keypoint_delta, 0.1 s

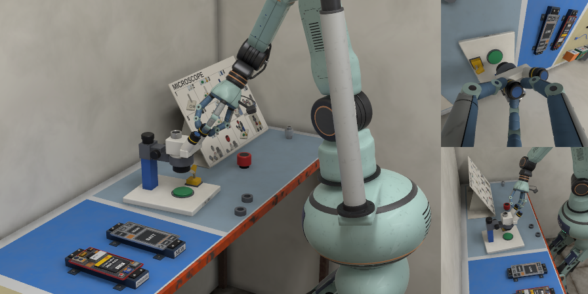R -52 701 1922, -55 79 -28, -68 -62 -40, 27, tips 0 -23 146, 18 10 146, -19 10 146. Base. Camera 1683, 0 37 93, 100 1 0

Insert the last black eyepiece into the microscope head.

R499502501490491494510509506t500516493i484489491m519487489 B500500500
